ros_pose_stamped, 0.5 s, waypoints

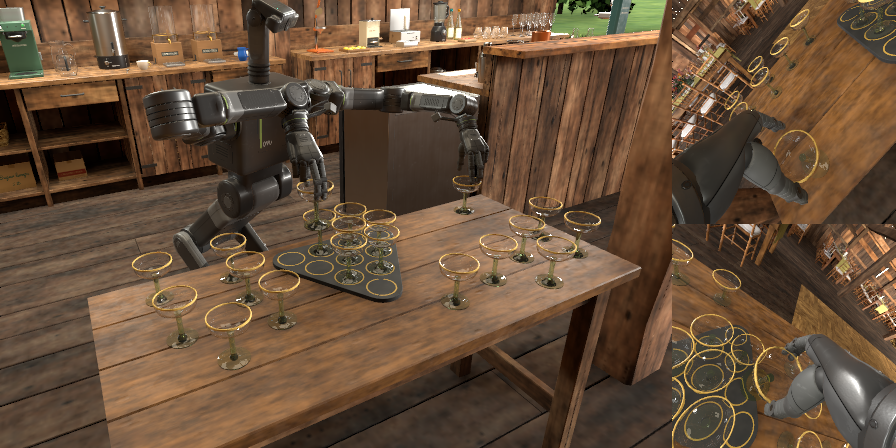R 408 -180 981, 0 0 -100, 89 -46 0, 79, tips 15 2 125, 23 97 125, 6 95 126, -10 43 56, -22 42 51. L 529 422 872, 0 0 -100, -78 62 0, 96, tips 16 12 123, 23 -101 126, 6 -106 125, -10 -40 66, -21 -39 60. Base. Camera 1185 -998 1423, -59 68 -43, 76 64 -2
right_pose: {position: {x: 0.4078, y: -0.1799, z: 0.9809}, orientation: {x: 0.855, y: 0.519, z: 0.001, w: 0.000}}
right_gripper: {position: 0.0792}
right_thumb: {thumb_x: 0.0147, thumb_y: 0.0017, thumb_z: 0.1248}
right_index: {index_x: 0.0235, index_y: 0.0973, index_z: 0.1254}
right_middle: {middle_x: 0.0064, middle_y: 0.0946, middle_z: 0.1256}
right_ring: {ring_x: -0.0098, ring_y: 0.0426, ring_z: 0.0556}
right_little: {little_x: -0.0222, little_y: 0.0419, little_z: 0.0507}
left_pose: {position: {x: 0.5294, y: 0.4225, z: 0.8716}, orientation: {x: -0.436, y: 0.900, z: -0.001, w: 0.001}}
left_gripper: {position: 0.0960}
left_thumb: {thumb_x: 0.0156, thumb_y: 0.0124, thumb_z: 0.1228}
left_index: {index_x: 0.0230, index_y: -0.1013, index_z: 0.1257}
left_middle: {middle_x: 0.0063, middle_y: -0.1063, middle_z: 0.1254}
left_ring: {ring_x: -0.0099, ring_y: -0.0402, ring_z: 0.0661}
left_little: {little_x: -0.0215, little_y: -0.0387, little_z: 0.0599}
base: {forward: 0.0000, left: 0.0000, turn_left: 0.000}

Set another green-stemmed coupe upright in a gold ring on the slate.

right_pose: {position: {x: 0.4081, y: -0.1799, z: 0.9812}, orientation: {x: 0.855, y: 0.519, z: 0.001, w: 0.000}}
right_gripper: {position: 0.0646}
right_thumb: {thumb_x: 0.0197, thumb_y: 0.0447, thumb_z: 0.1188}
right_index: {index_x: 0.0217, index_y: 0.0721, index_z: 0.1265}
right_middle: {middle_x: 0.0060, middle_y: 0.0743, middle_z: 0.1235}
right_ring: {ring_x: -0.0099, ring_y: 0.0424, ring_z: 0.0557}
right_little: {little_x: -0.0217, little_y: 0.0415, little_z: 0.0512}
left_pose: {position: {x: 0.5293, y: 0.4226, z: 0.8708}, orientation: {x: -0.436, y: 0.900, z: -0.001, w: 0.001}}
left_thumb: {thumb_x: 0.0155, thumb_y: 0.0127, thumb_z: 0.1228}
left_index: {index_x: 0.0232, index_y: -0.1063, index_z: 0.1243}
left_middle: {middle_x: 0.0062, middle_y: -0.1066, middle_z: 0.1253}
left_ring: {ring_x: -0.0099, ring_y: -0.0401, ring_z: 0.0657}
left_little: {little_x: -0.0212, little_y: -0.0386, little_z: 0.0599}
base: {forward: -0.0003, left: 0.0003, turn_left: 0.000}
